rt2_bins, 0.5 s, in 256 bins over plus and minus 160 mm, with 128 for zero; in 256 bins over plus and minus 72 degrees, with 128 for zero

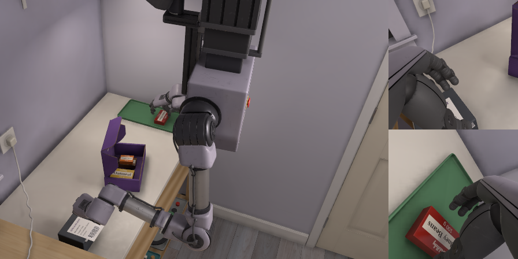R 344 -564 57, -3 -31 -95, 100 -8 0, 71, tips 15 5 125, 25 92 126, 5 91 125, -15 93 122, -37 92 108. L 388 205 167, -3 -39 -92, -93 35 -12, 56, tips 15 -11 125, 24 -82 126, 5 -82 125, -14 -83 122, -35 -82 110. Base. Camera -92 1099 1380, 12 -76 -64, -98 -21 7

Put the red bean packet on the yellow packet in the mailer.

0 128 129 104 128 128 128 56 128 128 128 128 129 127 128 128 129 128 128 128 128 128 128 128 128 128 128 128 128 105 128 128 128 128 128 128 128 128 128 128 128 128 128 128 128 128 128 128
